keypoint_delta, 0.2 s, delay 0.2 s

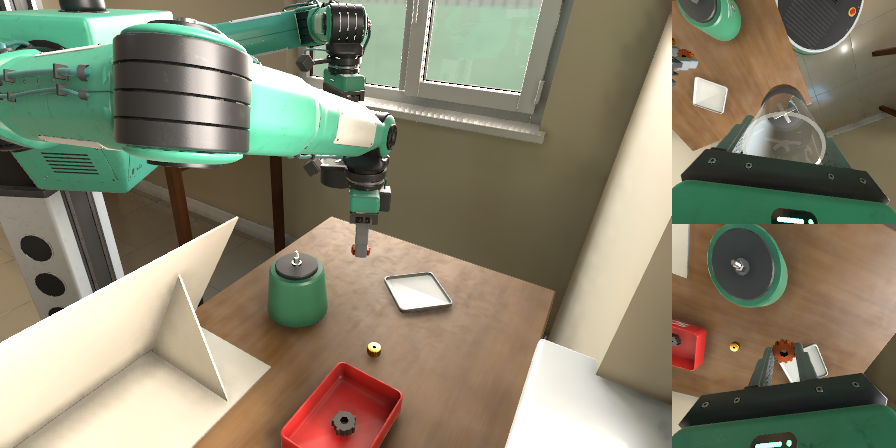R 56 398 641, 0 100 0, 5 0 100, 30. L 19 256 882, 0 100 0, -39 0 92, 87. Base. Camera 1329, 1 49 87, 100 -3 0

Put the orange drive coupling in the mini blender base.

R414463481505500507490500489 L500499500506500484493501516 B500500500
